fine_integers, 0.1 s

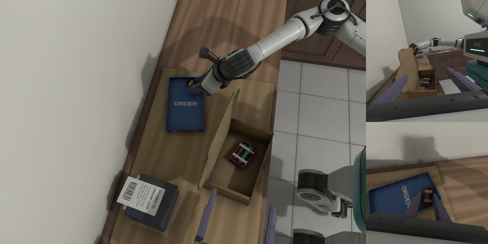R 680 -214 32, 53 -17 -83, -31 -95 0, 37. L 469 181 179, -6 -99 -13, -100 6 0, 128. Base. Camera 523 367 917, 16 -44 -89, -97 -25 -5
67997,-21368,3224,28885,-4555,8818,3665,46871,18090,17941,12611,-13299,11042,12800,0,0,0

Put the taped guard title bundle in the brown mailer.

67981,-21404,3263,28882,-4550,8817,0,46872,18092,17940,12610,-13299,11043,12800,-4,7,-1
